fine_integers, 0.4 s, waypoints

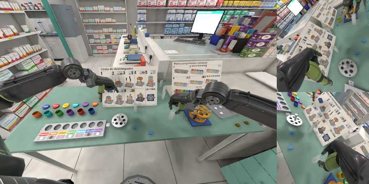R 457 -116 151, 1 0 -100, 70 71 0, 11, tips 15 29 124, 15 64 125, 7 45 63, -10 43 57, -22 41 51. L 453 251 203, 0 0 -100, -82 58 0, 65, tips 15 7 124, 15 -101 125, 6 -43 74, -10 -40 66, -21 -39 59. Base. Camera 106 17 561, 74 14 -65, 19 -98 0
45744,-11645,15133,11930,28996,-28,1055,1500,2890,12431,1500,6439,12541,683,4450,6310,-972,4260,5685,-2167,4115,5145,45320,25057,20326,14411,-27873,32,6465,1504,738,12419,1504,-10142,12510,635,-4312,7445,-982,-4022,6593,-2126,-3877,5940,0,0,0

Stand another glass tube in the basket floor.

53204,-25784,18872,11950,29011,-14,0,1530,3617,12269,1600,5728,12373,678,4453,6344,-984,4224,5714,-2102,4121,5223,45320,25009,20256,14409,-27866,-2,6394,1496,721,12425,1501,-10217,12447,637,-4313,7456,-984,-4021,6599,-2056,-3892,5949,12,6,-2
